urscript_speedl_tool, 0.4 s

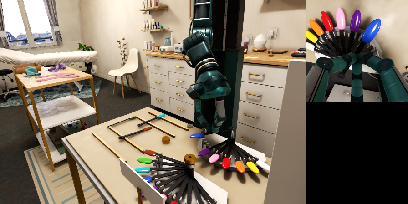R 155 277 502, 6 99 -12, -26 13 96, 0, tips 0 -9 152, 6 3 153, -7 4 152. Base. Camera 377, -2 35 93, 100 6 0

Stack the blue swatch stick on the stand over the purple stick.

speedl(in_tool([0.000, 0.001, 0.007, 0.00, 0.00, 0.00]), a=5)
rq_move(255)
set_thumb([0.000, 0.000, 0.000])
set_index([0.000, 0.000, 0.000])
set_middle([0.000, 0.000, 0.000])
set_base([0.000, 0.000, 0.000])
